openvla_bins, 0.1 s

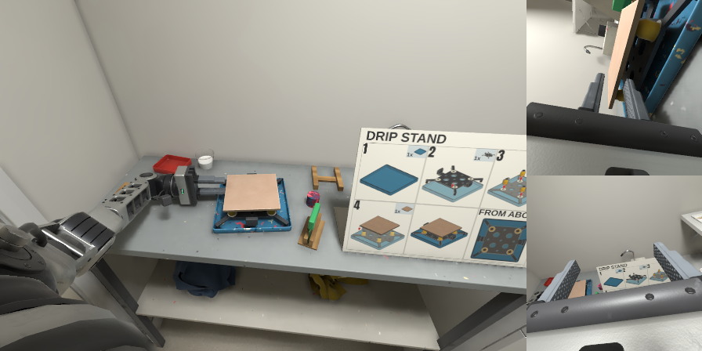R 344 -137 39, 6 -45 89, 100 4 -5, 110. L -123 30 672, 100 1 7, -5 79 61, 30. Base. Head 33 38. Camera 501, 0 -79 -61

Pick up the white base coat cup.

128 128 128 128 128 128 255 120 124 124 128 128 128 69 128 128 128 128 128
